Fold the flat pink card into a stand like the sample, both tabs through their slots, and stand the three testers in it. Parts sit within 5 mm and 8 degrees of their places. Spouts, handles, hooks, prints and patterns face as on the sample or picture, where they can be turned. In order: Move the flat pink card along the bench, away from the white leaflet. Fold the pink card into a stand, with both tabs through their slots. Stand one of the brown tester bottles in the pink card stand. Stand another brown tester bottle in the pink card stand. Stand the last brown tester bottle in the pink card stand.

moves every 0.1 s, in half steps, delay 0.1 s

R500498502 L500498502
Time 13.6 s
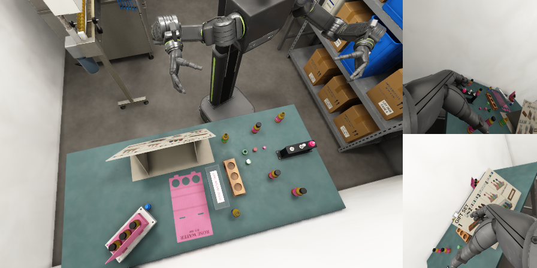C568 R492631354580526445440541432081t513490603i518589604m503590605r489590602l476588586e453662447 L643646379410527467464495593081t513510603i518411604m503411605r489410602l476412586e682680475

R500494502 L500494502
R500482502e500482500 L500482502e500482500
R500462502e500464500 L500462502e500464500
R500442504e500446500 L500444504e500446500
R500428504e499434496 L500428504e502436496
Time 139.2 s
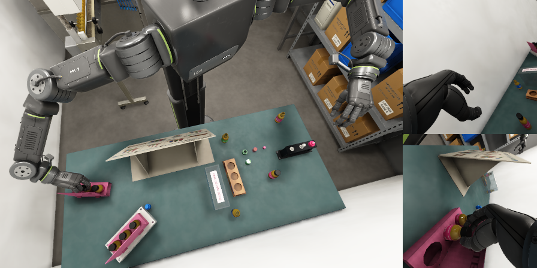C568 R379694268504591459600499509018t513523604i520554606m506553604r492535549l482534545e387617336 L601624311483589459521544587038t513485604i520436605m505435605r492467555l482467550e621593423

hold
hold
hold
hold
Rt500504499i499497499m500499500
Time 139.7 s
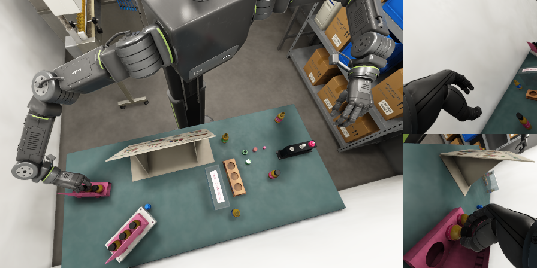C568 R379696268504591459600499508018t513523604i520554606m506553604r492535549l482534545e388619336 L601624311483589458521544587038t513485604i520436605m505435605r492467555l482467550e621593423

Rt500501500i500499500
Rt500499500i500501500m500501500
Rt500499500i500502500m500502500
Rt500498500i500502500m500503500
Rt501498500i500503500m500503500
Rt501497500
Rt500499500i500502500
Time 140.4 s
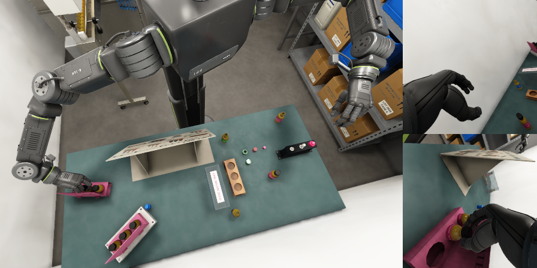C568 R379696268504591459600499508022t512521605i520556606m506556604r492535549l482534545e388619336 L601624311483589459521544587038t513485604i520436605m505435605r492467555l482467550e621593423

Ri500502500m500501500r500500501l500500501
hold
R500496502r500500502
R500480502
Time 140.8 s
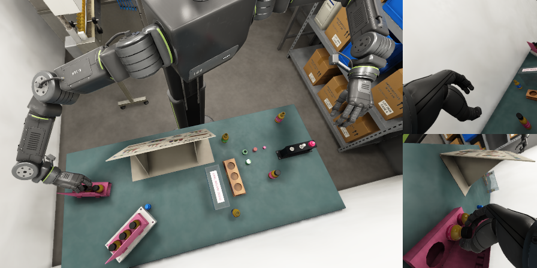C568 R379696268504591459600499508026t513519605i520559606m506557604r492535550l482534545e388619336 L601624311483589458521544587038t513485604i520436605m505435605r492467555l482467550e621593423

R504458502
R516430500500498500500
R533408496502496502500m500501501r500500501l500499502
R564400486503494504500r500500502
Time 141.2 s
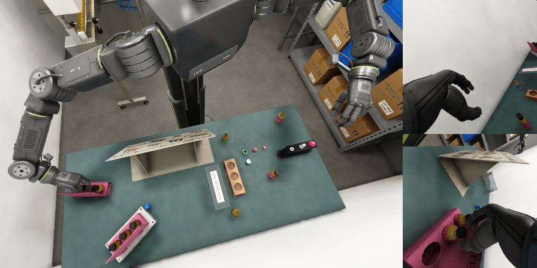C568 R379691268504591459600499508026t513519605i520559606m506558604r492535551l482534546e387616338 L601624311483589459521544587038t513485604i520436605m505435605r492467555l482467550e621593423

R594402475505494505500l500499503
R619416467505492505500
R634430460505492505500r500500502e492446483
R644444458505492505500l500500501
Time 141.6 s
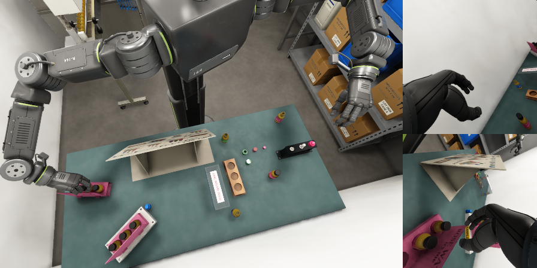C568 R390677265502592461599502511027t513519605i520559606m506559605r492535553l482533548e384607342 L601624311483589458521544587038t513485604i520436605m505435605r492467555l482467550e621593423

R648452458505492505500m500501500
R654460461503492504500r500499501
R656466465503492504500
R657472471502492502500l501500501
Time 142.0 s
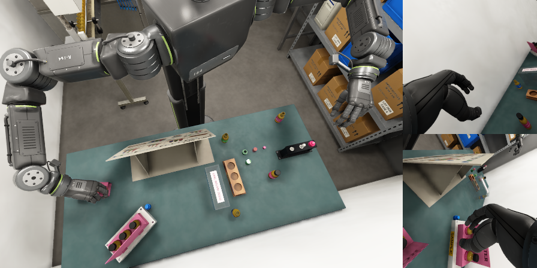C568 R409669259501593464599505515027t513519605i520559606m506559605r492535555l482533549e384600336 L601624311483589459521544587038t513485604i520436605m505435605r492467555l482467550e621594423

R658476478502492502500
R659480486
R660484492500494500500
R661488498
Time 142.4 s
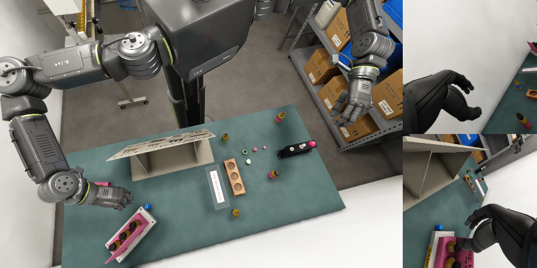C568 R436665254499594466598508519027t513519605i520559606m506560605r492534555l482533550e385596325 L602624311483589459521544587038t513485604i520436605m505435605r492467555l482467550e621594423

R661494504498496500500
R660498508498496498500
R661502514498496498500
R661504520
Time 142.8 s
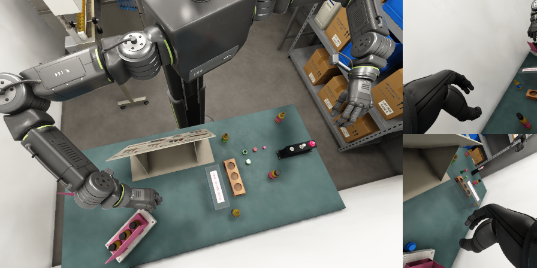C568 R460664253499594466597508521027t513519605i520559606m506560605r492534555l482533550e390595311 L602624311483589459521544587038t513485604i520436605m505435605r492467555l482467550e621594423

R660508524497498496500
R658512528
R657514532495498495500e591516399
R655518536495498495500e601514402
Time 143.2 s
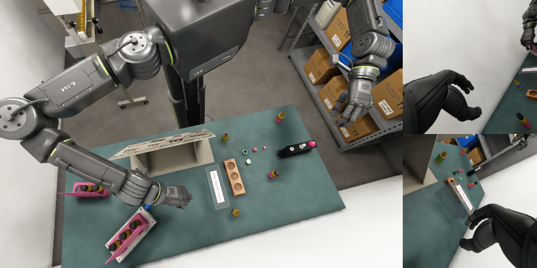C568 R484665255500594465597508522027t513519605i520559606m506560605r492534555l482533550e400597295 L602624311483589459521544587038t513485604i520436605m505435605r492467555l482467550e621594423

R654520540495498495500
R652522541495500495500
R652526545495500495500
R649528547493502493500
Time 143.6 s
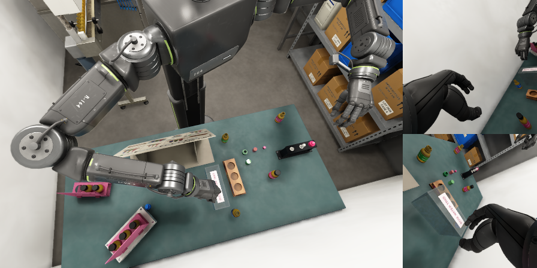C568 R508668260502593463597507523027t513519605i520559606m506560605r492534555l482533550e416600280 L602624311483589459521544587038t513485604i520436605m505435605r492467555l482467550e621593423

R649530549493502493500
R647532551493502493500
R647532553493502493500
R646534555491502493500e647560486
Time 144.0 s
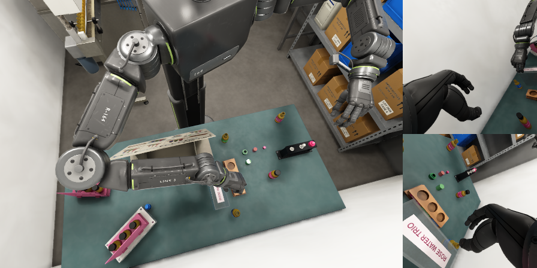C568 R531673266504591460597505522027t513519605i520559606m506560605r492534555l482533550e436607271 L602624311483589459521544587038t513485604i520436605m505435605r492467555l482467550e621593423

R644534554491504493500
R644536554491504493500
R642538556491504493500
R640538554491502493500
